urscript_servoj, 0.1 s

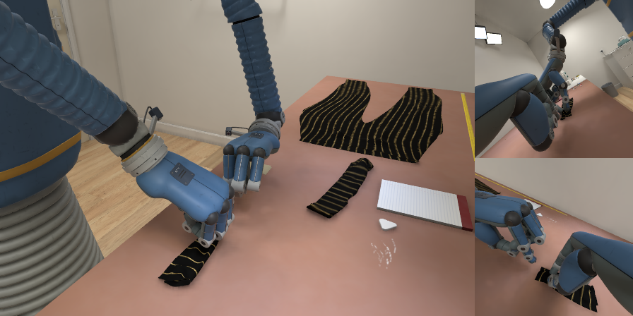R joints 99 4 46 102 37 47 -48, 616 99 24, -4 21 -98, 100 9 -2, 0, tips 27 61 196, 31 87 198, 11 72 101, -18 69 90. L joints 96 19 0 79 -102 79 16, 623 190 41, 12 -64 -76, -14 74 -65, 0, tips 37 -69 129, 32 -76 198, 10 -70 120, -19 -65 107. Torso joints 300. Camera 952 -403 521, -42 78 -46, 88 47 0
servoj([1.7196, 0.0696, 0.7953, 1.7771, 0.6448, 0.8225, -0.8437]) # right
rq_move(255) # right
set_thumb([0.027, 0.061, 0.196]) # right
set_index([0.031, 0.087, 0.198]) # right
set_middle([0.011, 0.072, 0.101]) # right
set_ring([-0.018, 0.069, 0.090]) # right
servoj([1.6714, 0.3356, -0.0084, 1.3837, -1.7750, 1.3797, 0.2780]) # left
rq_move(255) # left
set_thumb([0.037, -0.069, 0.129]) # left
set_index([0.032, -0.076, 0.198]) # left
set_middle([0.010, -0.070, 0.120]) # left
set_ring([-0.019, -0.065, 0.107]) # left
set_torso([0.300])

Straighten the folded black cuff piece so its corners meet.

servoj([1.7127, 0.0691, 0.7937, 1.7744, 0.6330, 0.8265, -0.8388]) # right
set_thumb([0.027, 0.069, 0.195]) # right
set_index([0.031, 0.081, 0.196]) # right
servoj([1.6716, 0.3379, 0.0132, 1.4534, -1.7455, 1.3614, 0.2124]) # left
set_thumb([0.037, -0.071, 0.129]) # left
set_index([0.032, -0.077, 0.198]) # left
set_middle([0.010, -0.070, 0.119]) # left
set_ring([-0.018, -0.064, 0.107]) # left
